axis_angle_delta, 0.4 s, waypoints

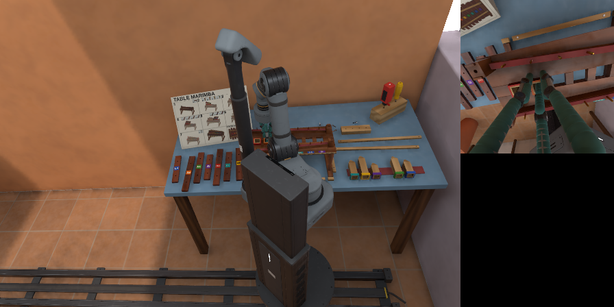R 215 362 178, 1 0 -100, 97 -25 1, 20. Base. Camera -547 -501 1329, 36 58 -73, 75 -64 -15

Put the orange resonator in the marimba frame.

position: 0.0 0.0 1.1; rotation: 0.96 0.19 -0.21 0.1; gripper: 2.6
base: 0.0 0.0 0.0
